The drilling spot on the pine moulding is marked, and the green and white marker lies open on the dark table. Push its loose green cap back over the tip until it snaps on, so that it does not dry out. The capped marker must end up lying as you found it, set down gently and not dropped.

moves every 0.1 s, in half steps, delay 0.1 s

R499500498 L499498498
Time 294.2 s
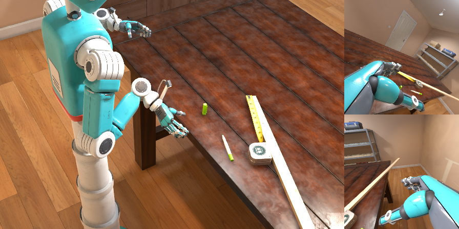C545 R519740478584553506508499400063t510492581i514569582m503570583r492570580l481569568e457737456 L481731579550508414414494449063t510508581i514431582m503430583r492430580l481431568e414735560

hold
Lr500507501l500501501
Li501500500m501500500r500528496l501516505
Li502500500r501541478l504536497
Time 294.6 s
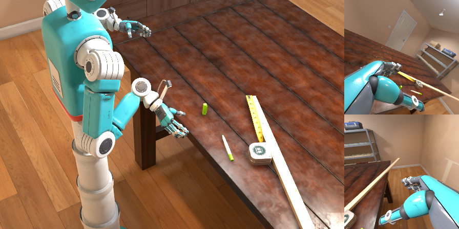C545 R519740478584553506508499400063t510492581i514569582m503570583r492570580l481569568e457737456 L481731579550508414414494449063t510508581i514431582m503430583r492432581l481432568e414735560

Lm501500500r502532465l505540478
Lr501514473l503524470
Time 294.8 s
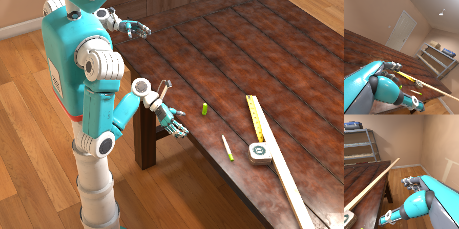C545 R519740478584553506508499400063t510492581i514569582m503570583r492570580l481569568e457737456 L481731579550508414414494449063t510508581i515431582m503430583r492460574l483451572e414735560

Lr500502487l501506477
Lr500500497l500500491
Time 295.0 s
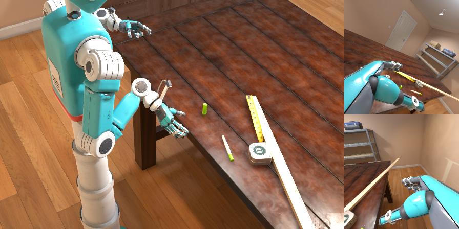C545 R519740478584553506508499400063t510492581i514569582m503570583r492570580l481569568e457737456 L481731579550508414414494449063t510508581i516431582m504430583r493473549l486475550e414735560

hold
R499504498 L499504498r500500499l500500499
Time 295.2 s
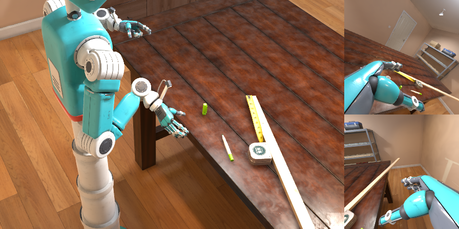C545 R519740478584553506508499400063t510492581i514569582m503570583r492570580l481569568e457737456 L481731579550508414414494449063t510508581i516431582m504430583r493474546l486475542e414735560

R499514498e489516512 L499514498e500514502
R499528498e481534520 L499528498r500500499e500530502
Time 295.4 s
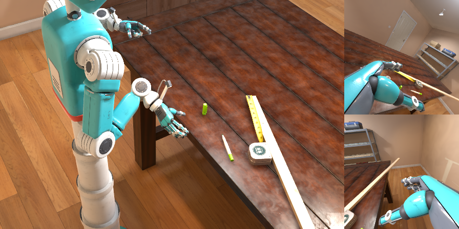C545 R519741478584553506508499400063t510492581i514569582m503570583r492570580l481569568e456737456 L481732579550508414414494449063t510508581i516431582m504430583r493474546l486475541e414735560

R499542498e479544519 L499542498r500500499l500500499e500542502
R499552498e481544516 L499552498r500500499e500544500
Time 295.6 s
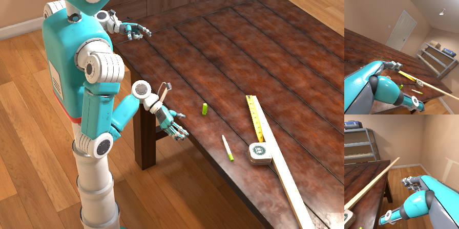C545 R519744478584554506508500400063t510492581i514569582m503570583r492570580l481569568e454741458 L481735579550508414414494449063t510508581i516431582m504430583r493474546l486475541e414738560

R499552498e484544513 L499552498r500500499e500544500
R499546498e489544512 L499544498r500500499e500544500
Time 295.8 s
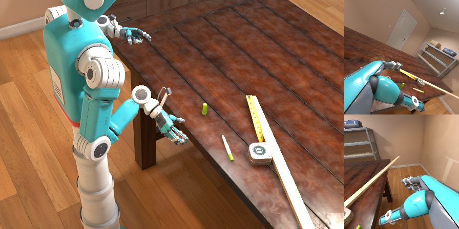C545 R519749478584553506508499400063t510492581i514569582m503570583r492570580l481569568e452745460 L481740579550508414414494449063t510508581i516431582m504430583r493474545l486475540e414742560

R499544496e491544510 L499542498e502544500
R499542498e493544511 L499542498e500544502
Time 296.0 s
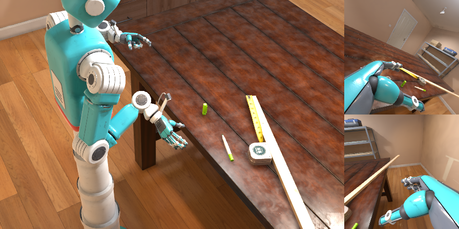C545 R519754478584553506508499400063t510492581i514569582m503570583r492570580l481569568e451750461 L481745579550508414414494449063t510508581i516431582m504430583r493474544l486475540e414747560

R499542498e493544511 L501542496e500544502
R500544498e493544511 L499544496e500544502
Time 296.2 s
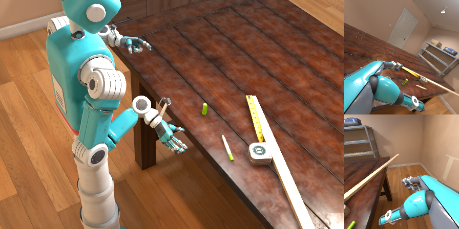C545 R519759478584554506508499400063t510492581i514569582m503570583r492570580l481569568e450754462 L481750579550508414414494449063t510508581i516431582m504430583r493474544l486475540e414752560

R499544498e491542510 L499542498e500544502
R499542498e491542512 L499540498e500542502
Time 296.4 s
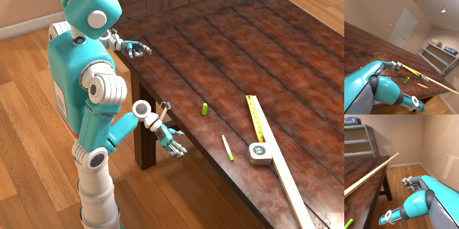C545 R519764478584553506508499400063t510492581i514569582m503570583r492570580l481569568e449759463 L481755579550508414414494449063t510508581i516431582m504430583r493474544l486475540e414756560

R499534498e492542515 L499534498e499542504
R500522498e494536515 L499522498e499534504
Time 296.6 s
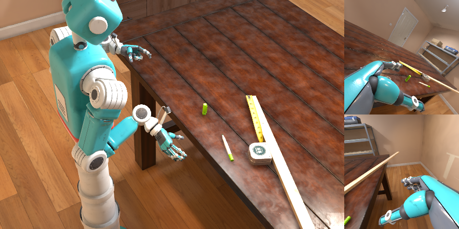C545 R519768478584554506508499400063t510492581i514569582m503570583r492570580l481569568e448763464 L481759579550508414414494449063t510508581i516431582m504430583r493474544l486475540e413761560

Re495518513
R499500496
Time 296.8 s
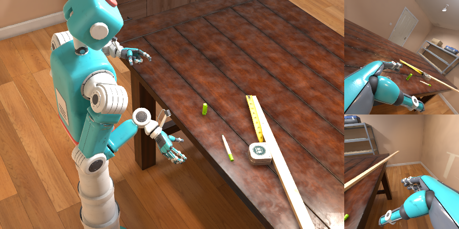C545 R519771478584553506508499400063t510492581i514569582m503570583r492570580l481569568e447767465 L481762579550508414414494449063t510508581i516431582m504430583r493474544l486475540e413765561

L499498496
hold
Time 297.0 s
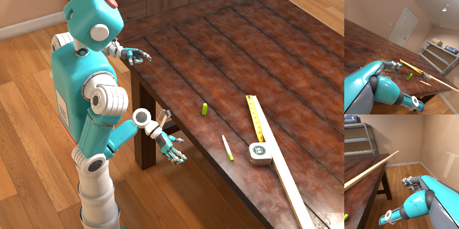C545 R519771478584553506508499400063t510492581i514569582m503570583r492570580l481569568e447768466 L481762579550508414414494449063t510508581i516431582m504430583r493474544l486475540e413765561

hold
R515504508499498496500t500501500r500499500l500499500e522508495 L503500495504500501500
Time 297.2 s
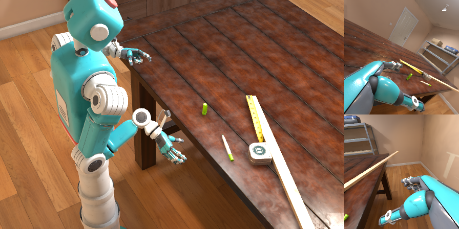C545 R519771478584553506508499400063t510492581i514569582m503570583r492570580l481569568e447767466 L481762579550508414414494449063t510508581i516431582m504430583r493474544l486475540e413765561

R532508521498494491500t500508502i500496501m500498500r500496500l500497502e546514489 L510502494508500500500t500499500i500501500m500501500
R552514532498488485500t500503501i500497501m500496500e571514481 L517504490512500501500
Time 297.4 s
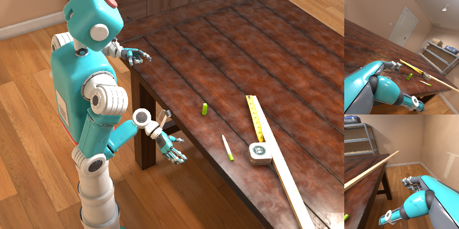C545 R520771479585552507508499400063t510493581i514569582m503570583r492570580l482568568e448768466 L481762579550509414414495449063t510508581i516431582m504430583r493474544l486475540e413765561

R564516539497482481500t500511501i500495501r500495500l500496502e585510476 L524506486516500502500t500497501i500502501
R564514539494476476500t501523500i500490502m500494501e571502479 L527508482522500502500t500498501m500502500
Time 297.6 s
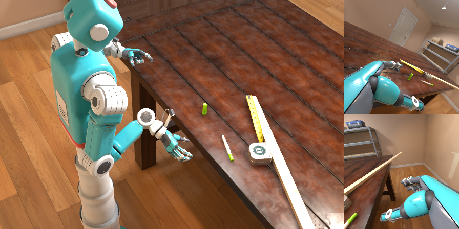C545 R526772482587548509512497401060t510497583i514567583m503568583r492567580l481566569e455770464 L483763578550512414414496449063t510507581i516432582m504431583r493474544l486475540e414765561

R556512533495472472500t500501499i500497499m500495500r500495500l500497501e550498484 L530510481525498500500t500498501i500502501m501500500
R543510527495472472500t500495499i500499499m500496500l500498501e535496484 L532510481526498503500t500489501i500506501m500504500r500500499l501499499
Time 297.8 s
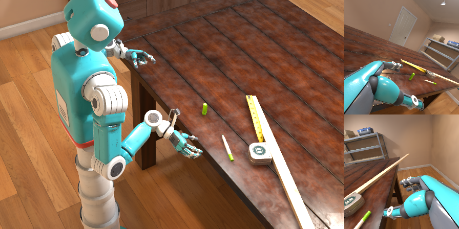C545 R533773487590541515520494402047t510507583i514562584m503565583r492564580l482564570e463770462 L486764577550519415414500449063t510506582i516432583m504432583r493474544l486475540e415765561

R534508521492472473500t500493499i500499499m500495500r500496500l500497501 L532510481526500503500t500497500i500502500m500504500
R530506518490472473500 L532508481526500503500t500495501i500501500m500504500
